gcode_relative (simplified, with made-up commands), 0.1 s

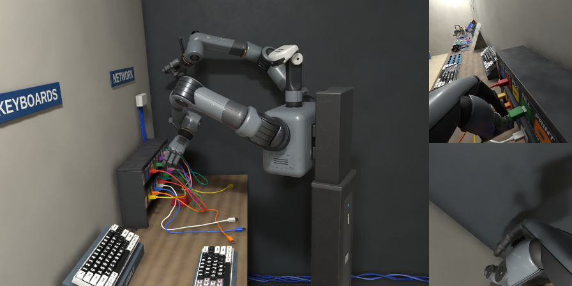R 705 -31 559, 84 35 -42, 26 -93 -27, 9, tips 26 28 124, 25 64 125, 6 44 75, -13 40 67. L 527 234 198, 43 23 -87, 47 -88 0, 0, tips 25 -37 124, 24 -55 124, 6 -43 75, -13 -40 67. Base. Camera -502 1408 674, 54 -81 -25, -84 -54 -5

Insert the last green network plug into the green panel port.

T1 G91 G1 X0.0 Y0.0 Z0.0 A0.0 B0.0 C0.0 S9.9
T2 G91 G1 X2.5 Y1.5 Z0.3
